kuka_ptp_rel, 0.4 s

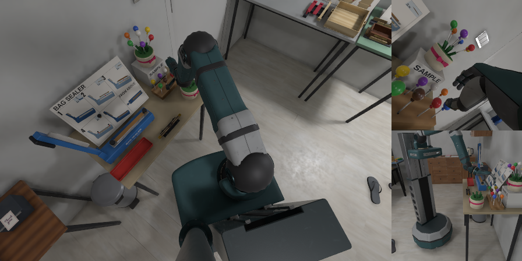R joints -6 68 88 -44 -8, 765 85 181, 52 -3 -86, 84 20 50, 35, tips 15 22 125, 21 72 125, 4 72 126. Torso joints 839. Camera -2 157 968, 40 -11 -91, -27 -96 0

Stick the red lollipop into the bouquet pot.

PTP_REL {A1 0.02, A2 -0.67, A3 0.49, A4 0.17, A5 0.00}
SET_torso({t1 -23.9})
